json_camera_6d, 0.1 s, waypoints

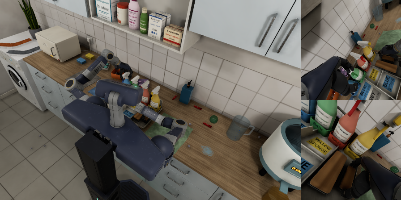R -27 133 1519, -5 71 70, 56 -56 61, 75, tips 15 3 125, 24 93 126, 6 93 125, -10 43 56, -22 41 51. L -184 -170 1424, -6 71 70, -91 25 -33, 38, tips 15 -20 125, 24 -73 126, 7 -73 125, -10 -40 66, -21 -39 59. Base. Camera 1197, 7 -71 -70
{"right": {"position": [-0.027, 0.133, 1.519], "rotation": [-0.825, -0.425, 0.372, 0.563, -0.559, 0.609], "gripper": 0.075, "thumb": [0.015, 0.003, 0.125], "index": [0.024, 0.093, 0.126], "middle": [0.006, 0.093, 0.125], "ring": [-0.010, 0.043, 0.056], "little": [-0.022, 0.041, 0.051]}, "left": {"position": [-0.184, -0.170, 1.424], "rotation": [0.416, 0.655, -0.631, -0.908, 0.254, -0.334], "gripper": 0.038, "thumb": [0.015, -0.020, 0.125], "index": [0.024, -0.073, 0.126], "middle": [0.007, -0.073, 0.125], "ring": [-0.010, -0.040, 0.066], "little": [-0.021, -0.039, 0.059]}, "base": [0.000, 0.000, 0.000]}

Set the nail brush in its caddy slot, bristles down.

{"right": {"position": [-0.027, 0.132, 1.518], "rotation": [-0.822, -0.426, 0.379, 0.568, -0.556, 0.607], "gripper": 0.061, "thumb": [0.015, 0.016, 0.125], "index": [0.023, 0.087, 0.127], "middle": [0.006, 0.086, 0.125], "ring": [-0.011, 0.043, 0.055], "little": [-0.021, 0.041, 0.051]}, "left": {"position": [-0.183, -0.170, 1.424], "rotation": [0.412, 0.657, -0.632, -0.909, 0.250, -0.333], "gripper": 0.038, "thumb": [0.015, -0.020, 0.125], "index": [0.024, -0.074, 0.126], "middle": [0.007, -0.073, 0.125], "ring": [-0.010, -0.040, 0.066], "little": [-0.021, -0.039, 0.059]}, "base": [0.000, 0.000, 0.000]}
